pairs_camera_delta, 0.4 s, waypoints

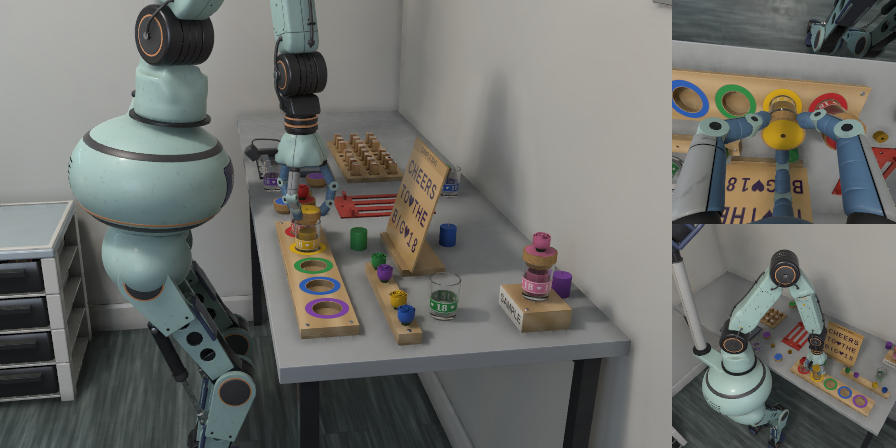R -62 -28 1423, 0 93 37, 27 -36 89, 40, tips 0 -25 144, 19 13 145, -33 16 148. Base. Camera 594, 1 -93 -37

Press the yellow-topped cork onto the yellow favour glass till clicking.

position x=+0 y=+6 z=+2 grip=-14 thumb thumb_x=-1 thumb_y=+17 thumb_z=-7 index index_x=-27 index_y=-6 index_z=-13 middle middle_x=+42 middle_y=-21 middle_z=-25 | base forward=+0 left=+0 turn_left=+0.0
